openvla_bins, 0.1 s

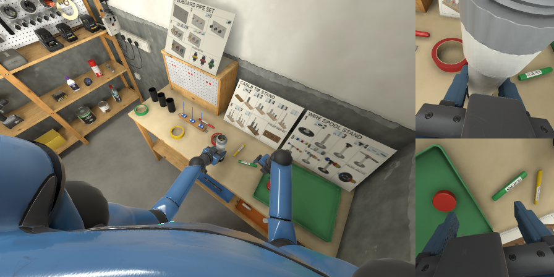R 286 157 854, -1 35 94, -68 -69 25, 94. L 73 69 962, 56 -24 79, 75 56 -36, 49. Base. Camera 944, 0 -55 -84

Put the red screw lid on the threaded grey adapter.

143 142 134 117 134 143 255 128 128 128 128 128 128 107 128 128 128
